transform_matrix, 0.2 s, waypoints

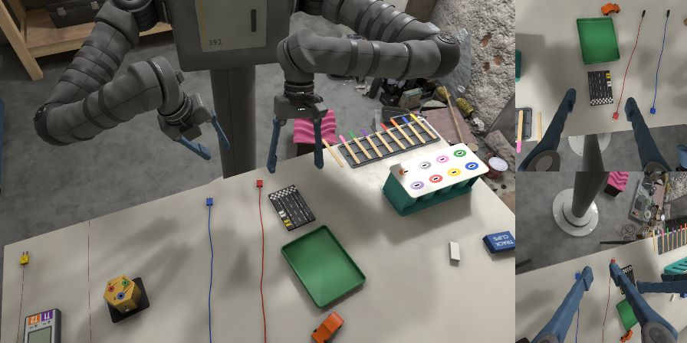R 415 -87 151, -15 36 -92, -15 91 38, 34. L 476 95 128, 43 -7 -90, 2 -100 8, 100. Camera 991 -77 798, -60 10 -79, 16 99 0
right matrix: -0.977 -0.147 -0.154 0.415 -0.194 0.913 0.358 -0.087 0.088 0.380 -0.921 0.151; gripper: 0.034
left matrix: 0.904 0.016 0.428 0.476 0.049 -0.997 -0.066 0.095 0.425 0.081 -0.901 0.128; gripper: 0.100

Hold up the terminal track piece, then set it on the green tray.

right matrix: -0.943 0.048 -0.329 0.423 -0.002 0.989 0.150 -0.068 0.332 0.143 -0.932 0.106; gripper: 0.035
left matrix: 0.908 0.078 0.411 0.490 0.091 -0.996 -0.013 0.083 0.408 0.050 -0.912 0.073
